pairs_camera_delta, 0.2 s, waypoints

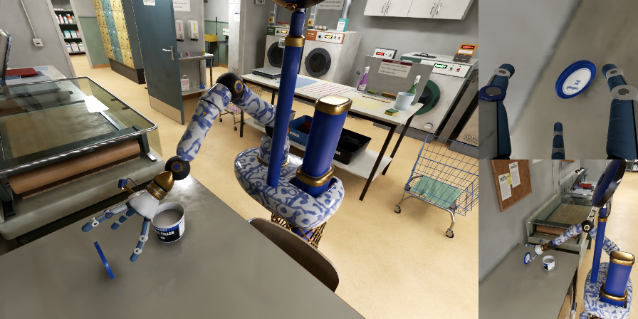R -345 210 621, -64 73 -23, 34 54 77, 142, tips 0 -82 147, 71 41 147, -71 41 147. Camera 669, 4 -84 -55

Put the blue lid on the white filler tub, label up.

position x=-4 y=+4 z=+2 rotation rx=+0.2 ry=-0.1 rz=+0.2 thumb thumb_x=+0 thumb_y=+0 thumb_z=+0 index index_x=+0 index_y=+0 index_z=+0 middle middle_x=+0 middle_y=+0 middle_z=+0
